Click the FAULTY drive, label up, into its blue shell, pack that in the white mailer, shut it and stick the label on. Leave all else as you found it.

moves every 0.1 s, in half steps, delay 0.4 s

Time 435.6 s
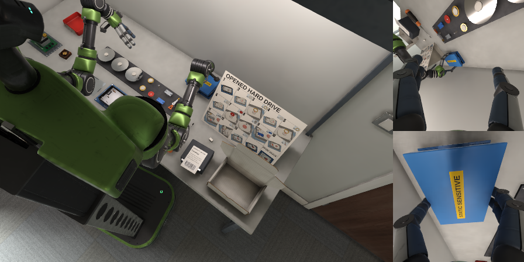C566 R525783449493599515439508421105t500440646i512562647m488562648e490740345 L435740474561572467488550586126t500576645i512426647m488426647e387735404

R507504508492500509500
R506510507484500511500
R501510504486500510500
R496510499
R495514497
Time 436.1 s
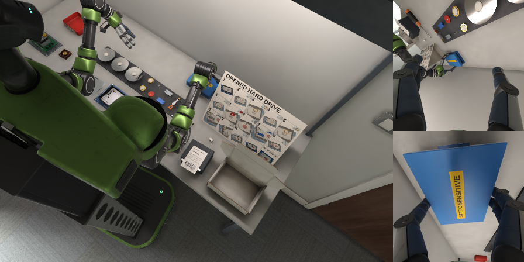C566 R527784449488598519439508421105t500440646i512562647m488562648e491740344 L435740474561572467488550586126t500576645i512426647m488426647e387735404

R497522497
R499528496
R499536496
R499538496
hold
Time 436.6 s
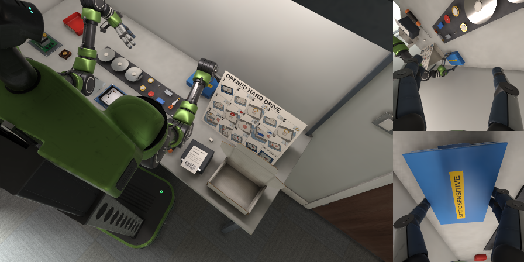C566 R527787450483598512439499421105t500440646i512562647m488562647e493737349 L435740474561572467488550586126t500576645i512426647m488426647e387735404

R498528494
R498520494
R498506492
R496490493
R496474495t500534499i500469502m500469502
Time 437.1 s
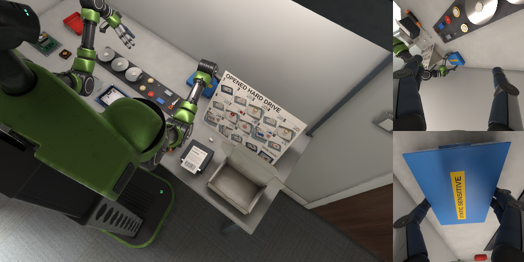C566 R527788450483598513439500421105t500442646i512564646m488564647e494737350 L435740473561572467488550586126t500576645i512426647m488426647e387734404

R496460495
R499454496
R499462496
hold
R501484498
